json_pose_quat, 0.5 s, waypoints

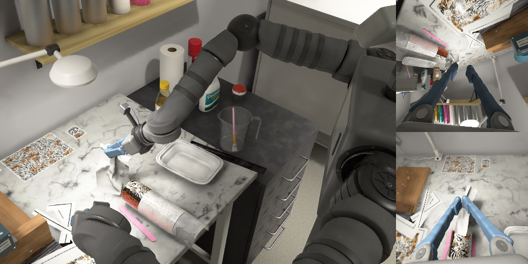R 709 39 206, 72 -4 -69, -5 -100 0, 1. L 581 319 287, 47 -53 -71, 86 45 24, 22. Camera 201 778 1047, 23 -72 -65, -93 -35 6
{"right": {"position": [0.709, 0.039, 0.206], "rotation": [0.011, 0.918, -0.023, 0.395], "gripper": 0.001}, "left": {"position": [0.581, 0.319, 0.287], "rotation": [0.372, 0.515, 0.767, -0.094], "gripper": 0.022}}

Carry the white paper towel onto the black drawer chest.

{"right": {"position": [0.714, 0.041, 0.226], "gripper": 0.000}, "left": {"position": [0.581, 0.318, 0.288]}}
